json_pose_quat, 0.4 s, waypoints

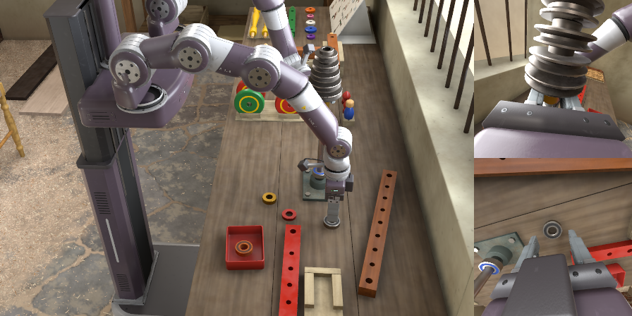R 564 -234 860, 0 0 -100, -9 -100 0, 61. L 533 -78 1116, 45 -90 0, -90 -45 -1, 30. Base. Camera 447 -1319 1869, -10 79 -61, 99 9 -5
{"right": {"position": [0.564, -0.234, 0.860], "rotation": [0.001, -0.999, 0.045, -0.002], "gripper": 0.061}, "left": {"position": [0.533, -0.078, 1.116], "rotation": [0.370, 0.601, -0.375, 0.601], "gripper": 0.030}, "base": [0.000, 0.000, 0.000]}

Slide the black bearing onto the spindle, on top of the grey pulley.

{"right": {"position": [0.563, -0.232, 0.848]}, "left": {"position": [0.533, -0.076, 1.116], "rotation": [0.372, 0.597, -0.373, 0.605], "gripper": 0.000}}
